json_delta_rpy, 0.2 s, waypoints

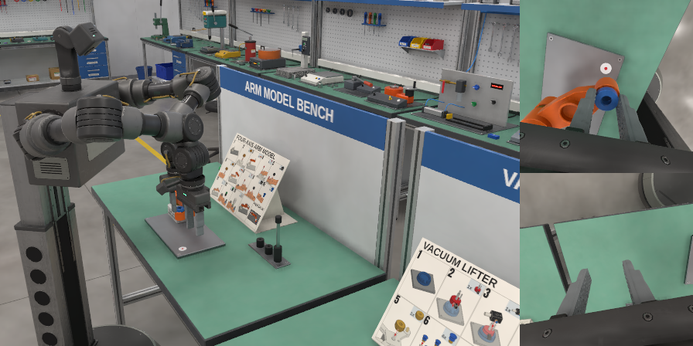R 529 -299 249, 0 0 -100, -70 71 0, 44. L 391 -15 173, 0 -1 -100, -73 -68 0, 29. Base. Camera 913 -1543 907, -15 92 -36, 99 16 0

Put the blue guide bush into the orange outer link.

{"right": {"position": {"x": 0.7, "y": 0.7, "z": -0.1}, "rotation": {"roll": -0.1, "pitch": -0.1, "yaw": 0.0}}, "left": {"position": {"x": 0.0, "y": 0.0, "z": 0.3}, "rotation": {"roll": 0.4, "pitch": 0.0, "yaw": -0.1}, "grip": 0.40}}
